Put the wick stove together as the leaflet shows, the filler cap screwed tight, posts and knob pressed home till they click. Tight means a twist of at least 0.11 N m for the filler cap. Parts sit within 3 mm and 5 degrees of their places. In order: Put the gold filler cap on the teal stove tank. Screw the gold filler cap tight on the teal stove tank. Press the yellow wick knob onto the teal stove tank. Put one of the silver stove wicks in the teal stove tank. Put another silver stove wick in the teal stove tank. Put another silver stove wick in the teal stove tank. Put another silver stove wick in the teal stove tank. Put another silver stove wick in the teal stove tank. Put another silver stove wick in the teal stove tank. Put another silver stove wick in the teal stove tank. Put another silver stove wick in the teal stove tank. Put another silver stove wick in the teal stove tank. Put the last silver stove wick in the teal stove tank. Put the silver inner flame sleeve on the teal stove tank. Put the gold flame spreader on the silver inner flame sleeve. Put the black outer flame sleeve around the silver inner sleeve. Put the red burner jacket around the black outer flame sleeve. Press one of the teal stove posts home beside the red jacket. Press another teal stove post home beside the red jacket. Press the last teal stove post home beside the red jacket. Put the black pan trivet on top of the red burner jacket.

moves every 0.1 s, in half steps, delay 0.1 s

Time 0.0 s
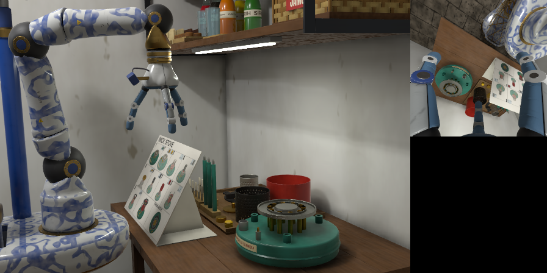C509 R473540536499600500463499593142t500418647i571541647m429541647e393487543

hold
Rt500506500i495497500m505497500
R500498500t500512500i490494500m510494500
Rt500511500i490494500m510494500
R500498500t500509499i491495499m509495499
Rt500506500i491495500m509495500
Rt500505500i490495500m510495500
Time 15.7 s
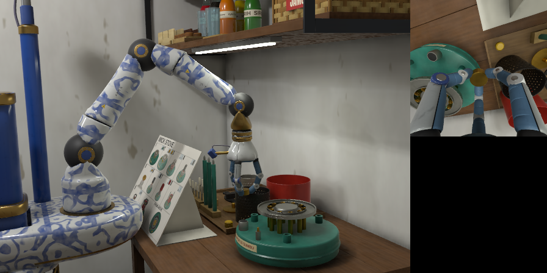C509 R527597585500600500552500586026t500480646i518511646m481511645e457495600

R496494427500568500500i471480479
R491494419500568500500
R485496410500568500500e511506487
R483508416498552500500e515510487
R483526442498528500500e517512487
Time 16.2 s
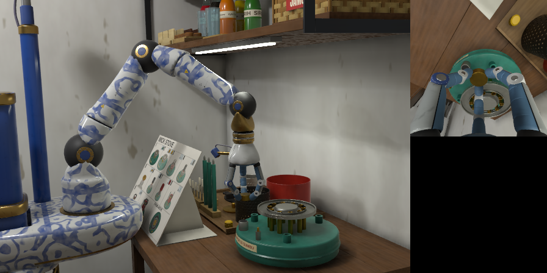C509 R525596564500600500592500540026t500479646i518511646m482511645e460497596

R489530467e515510489
R495518488
hold
R500500500500500500500
R500498500
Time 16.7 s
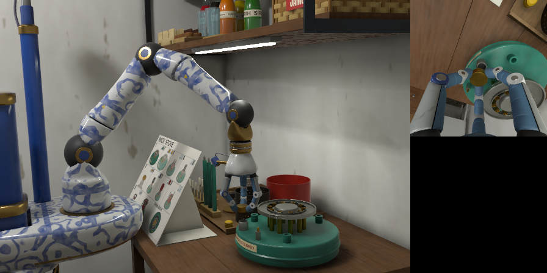C509 R523600558500600500595500533026t500479646i518511646m482511645e462498595

R502510504
R505532508m529481480
R507544509
R506538504
R502526504
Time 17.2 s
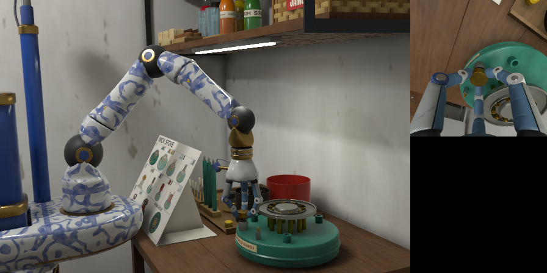C509 R524607559500600500595501533026t500479646i518511646m482511645e466501595

R500518502
R498514502500508500500
R498514500500520500500
R498512502500530500500t500523487i472479479m530480478
R500508500500536500500
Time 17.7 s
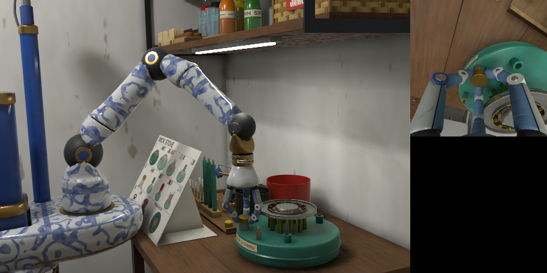C509 R524610559500600500597500524026t500480645i518511646m482511646e467503596

R500504500500536500500t500525487i471481479m528481480
R500504500500536500500
R498504500500536500500
R498504500500536500500e507508515
R498504500500536500500
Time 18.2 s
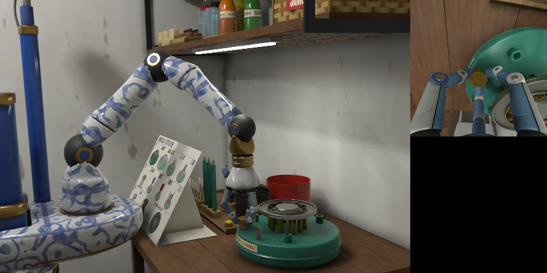C509 R524610559500600500600500491026t500479646i519510646m482511645e468504599

R500504500500534500500
R500504500500526500500m527480480
R498504500500514500500
hold
hold
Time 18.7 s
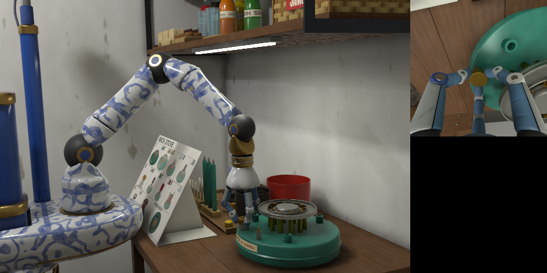C509 R524610559500600500595500470026t500479646i519510646m482511645e468505601

Rt500513494i484490492m515489492
Rt500499500i499500500m501500500
Ri501500500m499500500
Rt500499500i501500500m499500500
Rt500498500i501500500m499500500
Rt500498500i501500500m499500500
R500500500
Ri501500499m499500499
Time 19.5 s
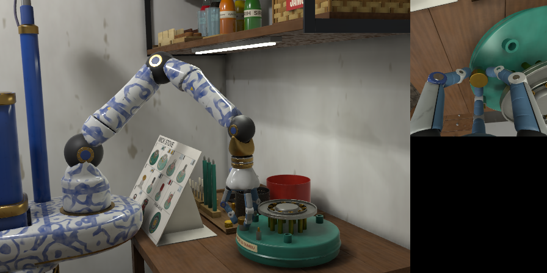C509 R524611559500600500595500470033t500475646i522512646m479513646e469505601

R500490500i500500499
R500474500
R500460500i501501500
R500456500m500500501
R500466500t500499500m499501501
Ri501501501m498501501
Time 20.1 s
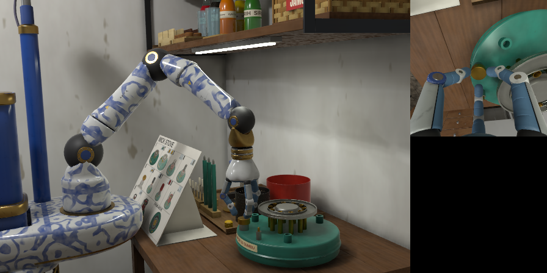C509 R524603559500600500595500470034t500475646i523513646m478513646e465501601

R500496500t500498501
hold
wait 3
R500502500
hold
hold
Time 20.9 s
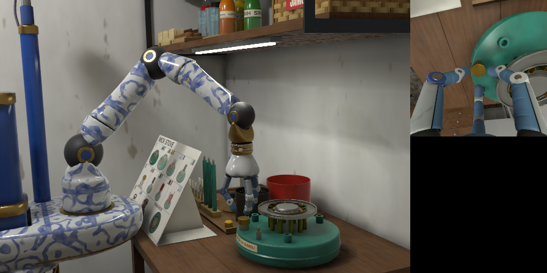C509 R524602559500600500595500470038t500473647i524513647m477514646e465501601

hold
R498494500500456496500t500506500i495497500m504498501
R498488502499410492500t500512500i490495500m509495501e474476478
R498490500497388494500t500513500i489494500m510494500
R500498500496386498500t500511500i490494500m511493500
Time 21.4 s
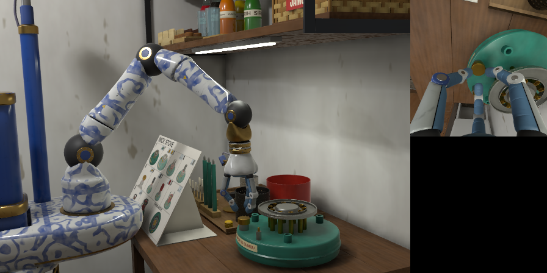C509 R524600560504600500598496521020t500483647i516509647m484510647e461498597

R502502500496386500500t500512495i485491492m515491492
R500500500494386502500t500502500i498499500m502499500
R498500500494386502500t500505498i494497497m506496497
R500500500496388500500t500509496i489494494m511494494e494494477
R500502498496388500500t500502499i498499499m502499499
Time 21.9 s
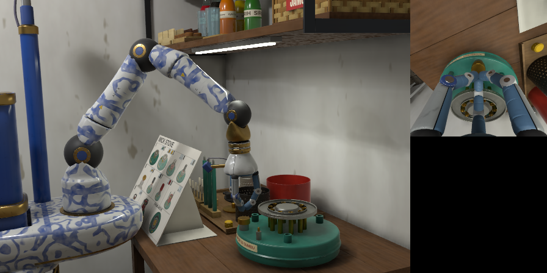C509 R524601560504600500531499595000t500493645i506504644m494504644e459495589

R500502502494386500500t500497501i503502502m497502502
R500500500494386500500
R500502500496394500500t500498501
R500514500498434500500
R500526500498476500500
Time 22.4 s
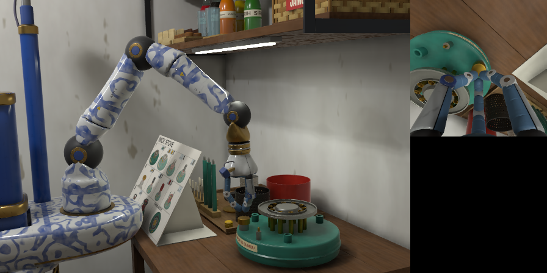C509 R524602560504600500445502583005t500490646i509505646m491505646e457495583

R500528500
R500524500500500500500
R498518500
R500516500500508500500i500500501
R500518500502550500500t500503499i497498499m504498498
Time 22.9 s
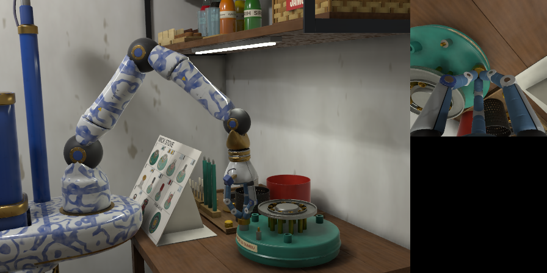C509 R524606560504600500444503583005t500489646i509505646m491505646e459496582

R500518500506594500500t500508496i491494495m510494494e516512527
R500518500506616500500t500513493i484491490m516490489
R500516504506622500500t500513493i485491489m516491489
R498514506508624501500t500514492i483490487m518490487
R500514506508622501500t500515492i482489486m520489486
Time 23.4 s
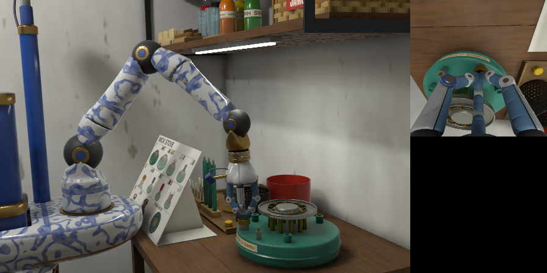C509 R523607559505600499538499593000t500493644i505503644m494503644e462498590

R501514508508622501500t500515491i481489485m520489484
R504514506508622501500t500516491i480488484m521488484e519518538
R503514506506622500500e521522540
R506514504506622498500e519522540
R506514504506622498500
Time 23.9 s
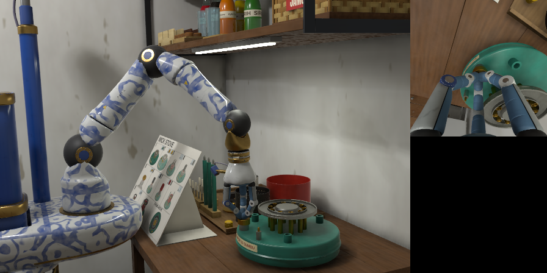C509 R523607559503600500600497509000t500493643i505503643m495503644e465501599

R506514502506622498500
R506514502506624498500
R506514502504624498500
R504514502504622500500e519532540
R504514502506622500500i481489485m520489485e521536540
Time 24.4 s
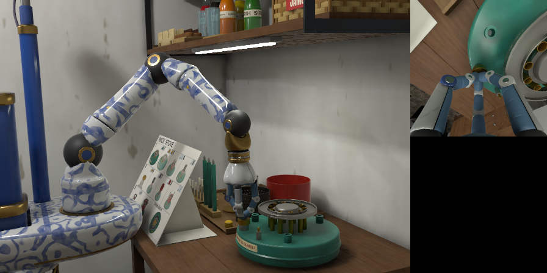C509 R523607559503600500553498415000t500494643i505503644m495503644e468507608

R504516502506622498500t500514492e519536536
R504516502504622498500i481489486m519489486e517534534
R504516502504622498500e517536534
R504516500504624500500i482489486e517538532
R504516500504624500500e518540530
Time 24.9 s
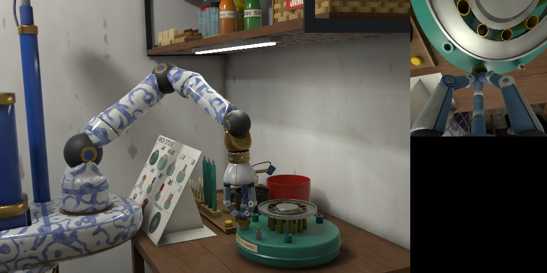C509 R523607560504600501449502414000t500494643i505503644m495503644e472515616

R502516498504622500500m518490487e516542529
R502516498504622500500i482490487e516542527
R500516498504624500500t500514492e516542523
R500516498504624500500t500497502i501501502m499501502e514540523
R500516498504614500500t500503498i493496496m507496496e514538519
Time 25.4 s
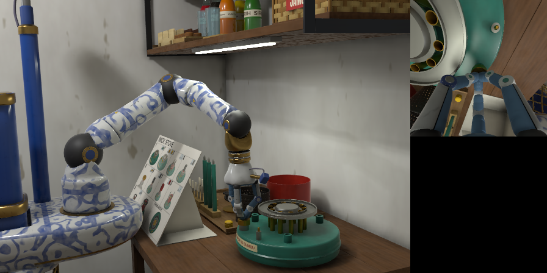C509 R524607560505600500400505507000t500493644i505503644m494502644e475523622

R498516498502574502500t500511494i485491490m516492490
R500516498502530502500t500514492i482490487m518490487
Rt500516490i479488484m521489484
Rt500516490m522488483
R498514500t500516490i479488483
